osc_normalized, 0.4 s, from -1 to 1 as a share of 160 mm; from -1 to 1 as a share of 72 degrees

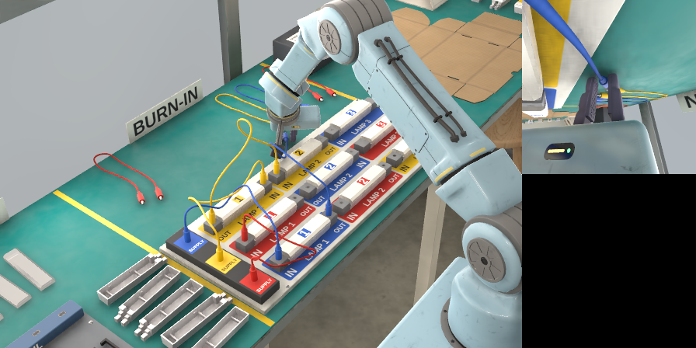R 678 -246 816, 26 -28 -92, 73 69 0, 17. Base. Camera -180 797 1750, 53 -59 -61, -77 -64 -4

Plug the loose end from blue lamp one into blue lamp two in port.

[0.002, -0.002, 0.000, -0.002, -0.005, 0.000, 1.00, 0.000, 0.000, 0.000]
